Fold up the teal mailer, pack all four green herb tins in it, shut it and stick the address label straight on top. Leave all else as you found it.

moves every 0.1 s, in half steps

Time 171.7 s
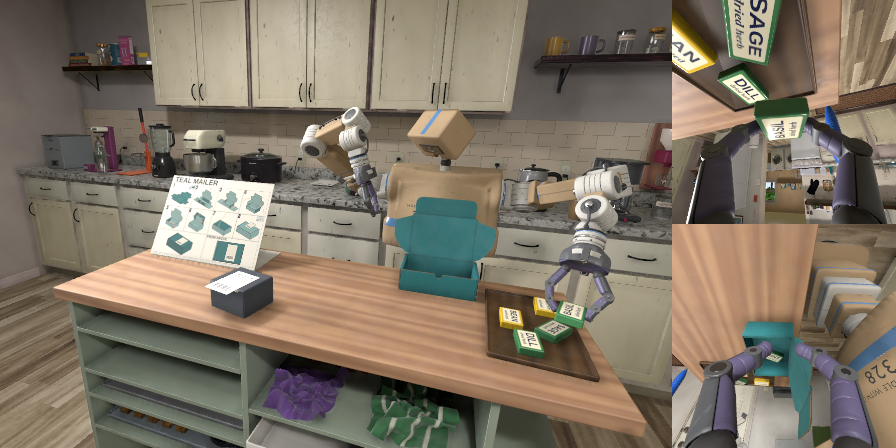C516 R532566527533594489531500595026t500479646i500521646e482516580 L626590421459579453575499433043t500529646i500470646e689534495

L472476601501548501500
L469484601501546499500
L468488603501546499500
L467492604503546500500
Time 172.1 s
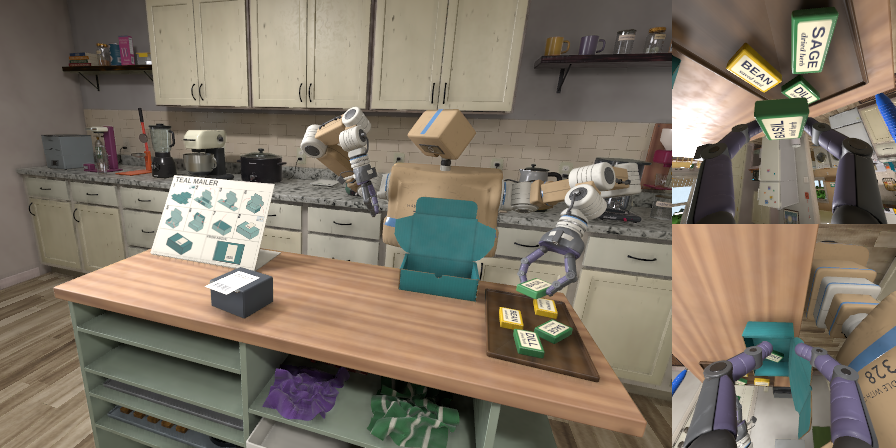C516 R532566527533594489531500595026t500479646i500521646e482516580 L619587443446579470548499412043t500529646i500470646e699532500

L464494601501544501500
L458498602501544501500e504496504
L455502599503542500500
L452506597501542499500
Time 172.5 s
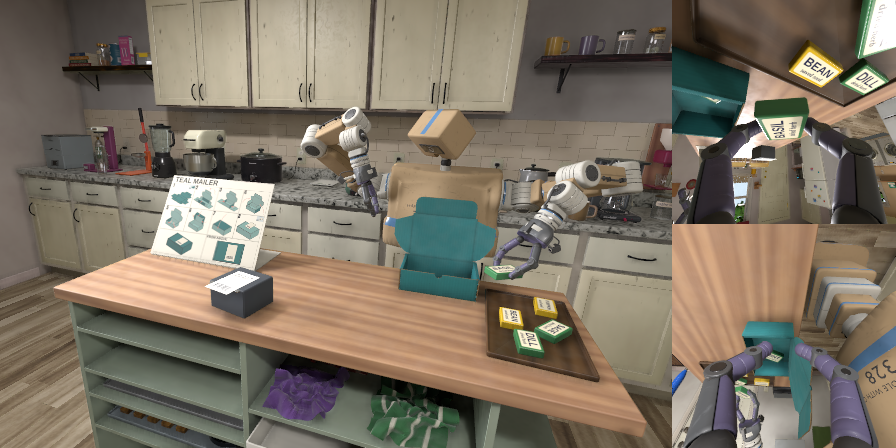C516 R533566527533594489531500595026t500479646i500521646e482516580 L610587465440579488518499402043t500529646i500470646e701532501

L449508594500540500500
L448508595501540501500
L448506595501540501500
L452514591501540501500
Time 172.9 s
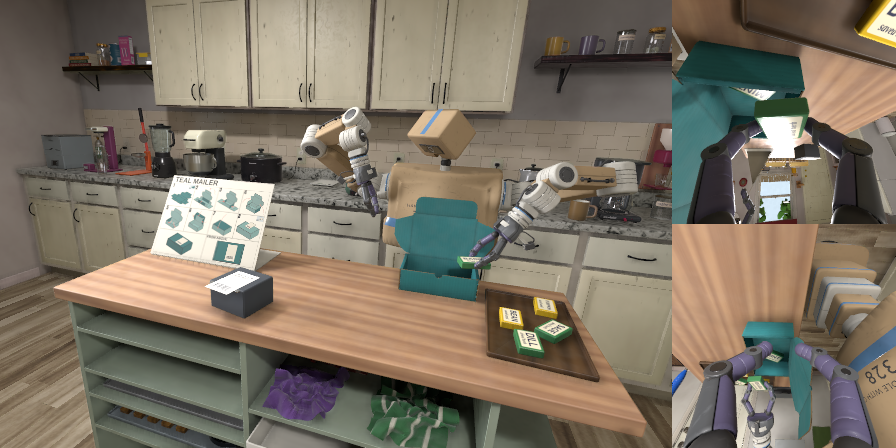C516 R532566527533594489531500595026t500479646i500521646e482516580 L597590488439579509484499401043t500529646i500470646e694532498

L456524584500542500500e455502482
L468522560500534500500e459502486
L486510528
L498500509
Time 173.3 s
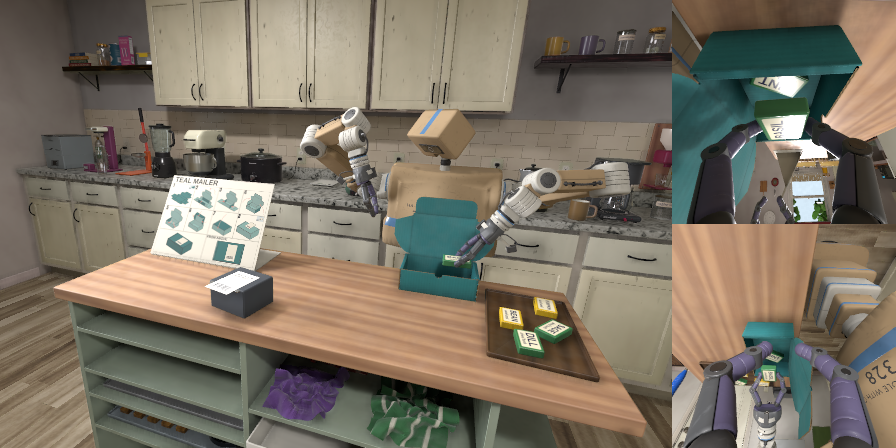C516 R532566527533594489531500595026t500479646i500521646e482516580 L593594496442579518470499405043t500529646i500470646e689532496

L503498503501500501500
hold
hold
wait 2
L500498500
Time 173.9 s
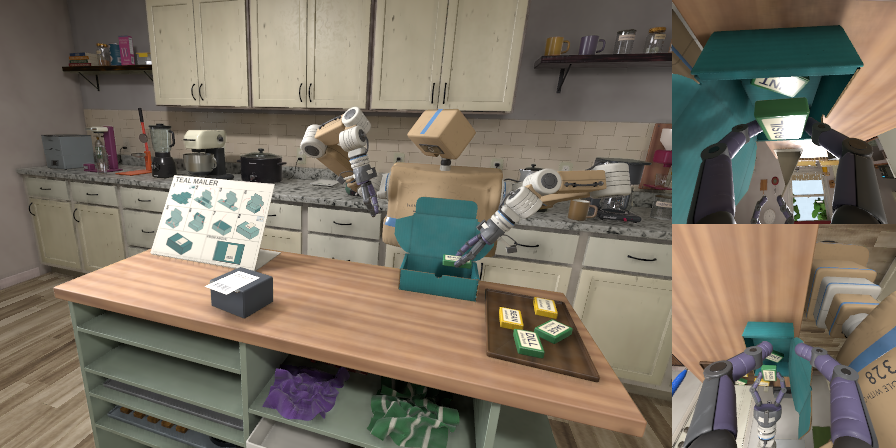C516 R532566527533594489531500595026t500479646i500521646e482516580 L593594496441579519470500405043t500529646i500470646e689532496

hold
hold
hold
L502522504
L503546505
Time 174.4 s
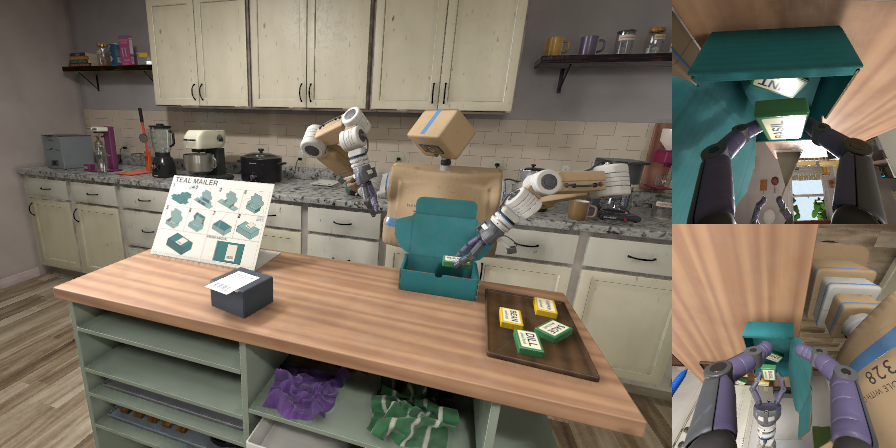C516 R532566528533594489531500595026t500479646i500521646e482516580 L593597496441579519470500405043t500529646i500470646e689535495

L503554505
L503550505
L503538505
L502524504
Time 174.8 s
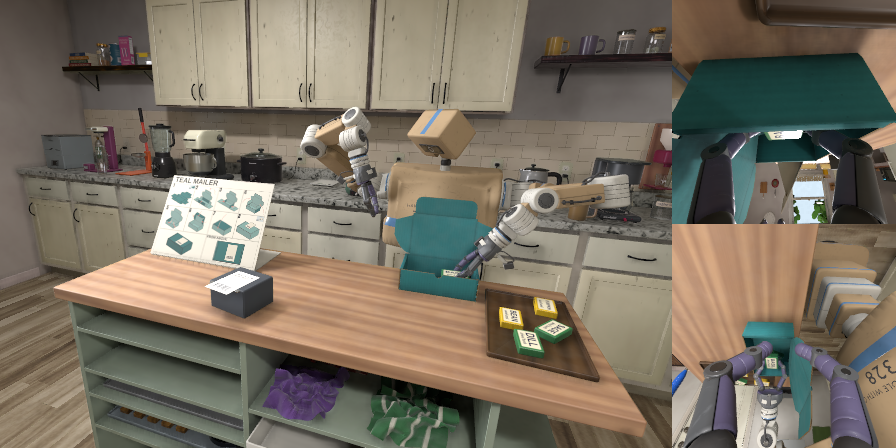C516 R532566527533594489531500595026t500479646i500521646e482516580 L593608497441579519470500405043t500529646i500470646e689540493

L501510501
hold
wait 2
Lt500489497i500518495
Lt500501500i500501500
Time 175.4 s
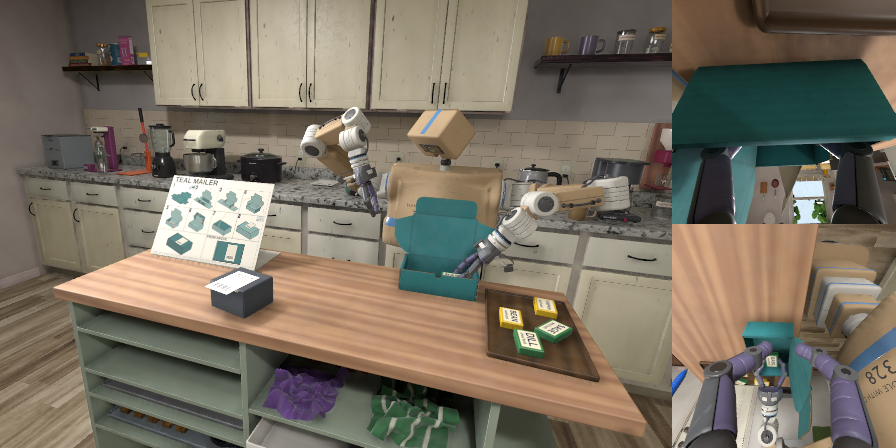C516 R532566527533594489531500595026t500479646i500521646e482516580 L593608497441579519470500405044t500530646i500469646e689541493

Lt500502500i500498500
Lt500504500i500496500
Lt500506500i500494500
Lt500506500
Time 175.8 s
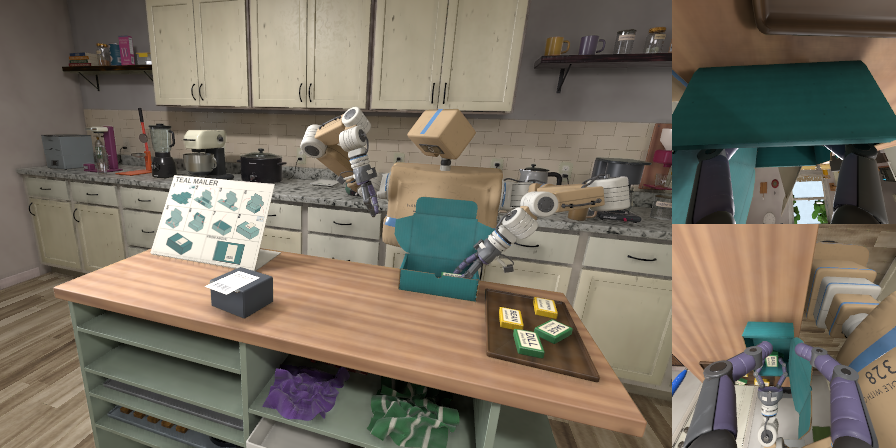C516 R532566527533594489531500595026t500479646i500521646e482516580 L593609497441579519470500405054t500535646i500464647e689541493

Lt500504500i500497500
hold
L500484500
L499460499
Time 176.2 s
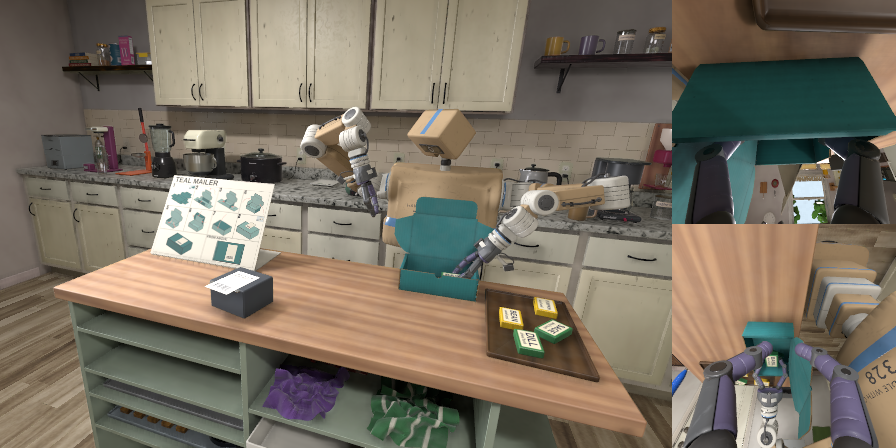C516 R532566527533594489531500595026t500479646i500521646e482516580 L593606496441579519470500405059t500538646i500463647e689540493

L500444497e496466510
L500440497
L513446482500494497500
L540460455501484493500
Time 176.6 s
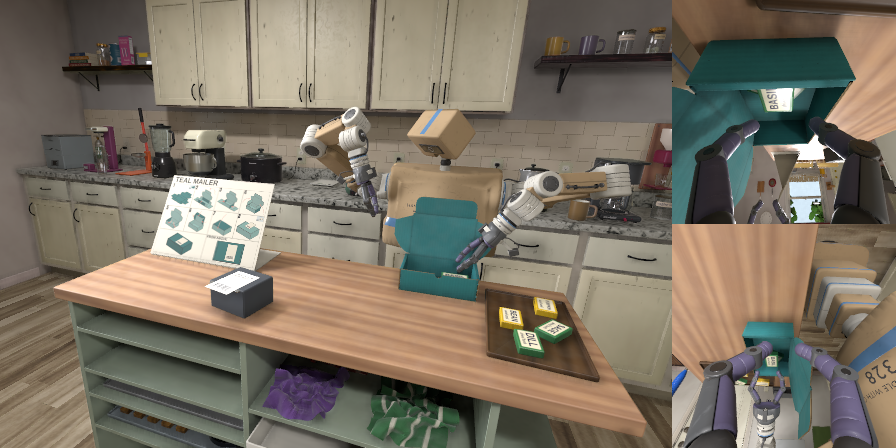C516 R532566528533594489531500595026t500479646i500521646e482516580 L597594491442580515475501403059t500538646i500463647e692532497

L558472437501478490500
L562478432501476490500
L562478432502474489500
L561478434502474489500
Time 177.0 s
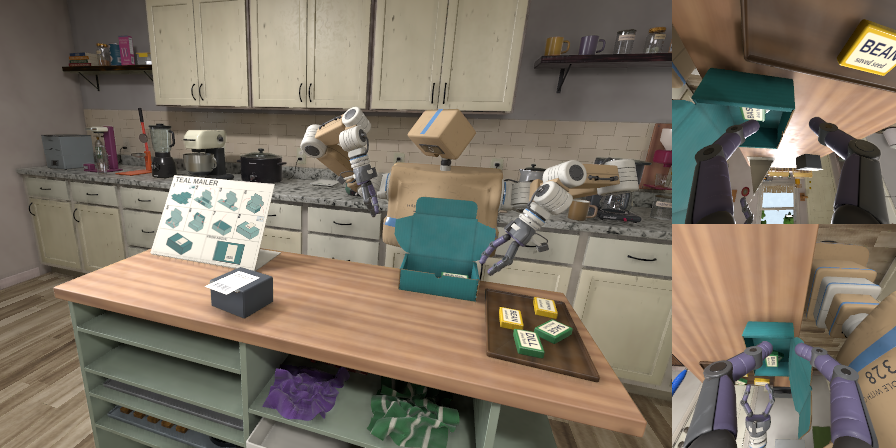C516 R533566527533594489531500595026t500479646i500521646e482516580 L609590477446584507492504400059t500538646i500463647e696530499

L558482431501472487500
L558488428499470486500e493478507
L555496426499468486500e486480504
L550502422500464484500
